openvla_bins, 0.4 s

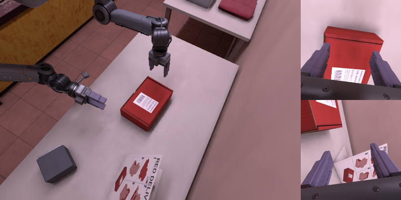R -219 17 845, 89 44 10, 27 -36 -89, 70. L 44 -154 953, 1 54 84, 84 46 -30, 74. Base. Camera 1732, 9 -48 -87

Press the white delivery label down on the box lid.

128 128 128 128 128 128 191 139 111 132 126 131 126 218 128 128 128
